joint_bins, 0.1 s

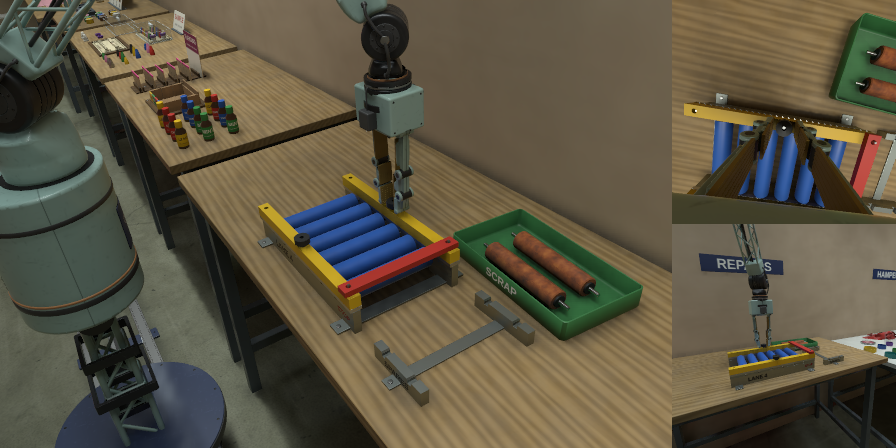R joints 35 43 107 0 30 -37, 641 -430 112, 0 0 -100, 3 -100 0, 42. Torso joints 244. Base. Camera 71 -1301 715, 37 76 -54, 86 -49 -10

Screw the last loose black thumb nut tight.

128 128 128 128 128 97 61 128 128 128 128
